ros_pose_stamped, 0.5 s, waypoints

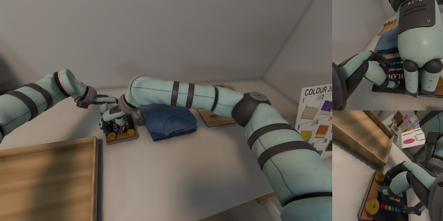R 589 -46 37, 0 0 -100, 35 94 0, 26, tips 13 20 104, 18 60 105, 4 59 105. L 659 -62 29, -31 -20 -93, -46 89 -4, 50, tips 16 -10 104, 18 -73 105, 5 -72 103. Base. Head -24 26. Camera 241 -37 454, 64 -37 -68, -39 -91 13
right_pose: {position: {x: 0.5885, y: -0.0455, z: 0.0366}, orientation: {x: -0.176, y: -0.984, z: 0.001, w: 0.000}}
right_gripper: {position: 0.0263}
right_thumb: {thumb_x: 0.0129, thumb_y: 0.0202, thumb_z: 0.1043}
right_index: {index_x: 0.0179, index_y: 0.0595, index_z: 0.1051}
right_middle: {middle_x: 0.0036, middle_y: 0.0586, middle_z: 0.1053}
left_pose: {position: {x: 0.6590, y: -0.0617, z: 0.0294}, orientation: {x: 0.226, y: -0.956, z: 0.065, w: 0.175}}
left_gripper: {position: 0.0501}
left_thumb: {thumb_x: 0.0164, thumb_y: -0.0096, thumb_z: 0.1039}
left_index: {index_x: 0.0176, index_y: -0.0731, index_z: 0.1052}
left_middle: {middle_x: 0.0054, middle_y: -0.0716, middle_z: 0.1035}
base: {forward: 0.0000, left: 0.0000, turn_left: 0.000}
head: {pan: -0.420, tilt: 0.455}

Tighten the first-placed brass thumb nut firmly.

right_pose: {position: {x: 0.5764, y: -0.0354, z: 0.0355}, orientation: {x: -0.176, y: -0.984, z: 0.001, w: -0.001}}
right_gripper: {position: 0.0250}
right_thumb: {thumb_x: 0.0129, thumb_y: 0.0199, thumb_z: 0.1039}
right_index: {index_x: 0.0177, index_y: 0.0584, index_z: 0.1049}
right_middle: {middle_x: 0.0036, middle_y: 0.0578, middle_z: 0.1047}
left_pose: {position: {x: 0.6577, y: -0.0619, z: 0.0135}, orientation: {x: 0.227, y: -0.955, z: 0.061, w: 0.178}}
left_gripper: {position: 0.0545}
left_thumb: {thumb_x: 0.0126, thumb_y: -0.0065, thumb_z: 0.1049}
left_index: {index_x: 0.0175, index_y: -0.0733, index_z: 0.1052}
left_middle: {middle_x: 0.0039, middle_y: -0.0729, middle_z: 0.1048}
base: {forward: 0.0000, left: -0.0001, turn_left: 0.000}
head: {pan: -0.421, tilt: 0.454}
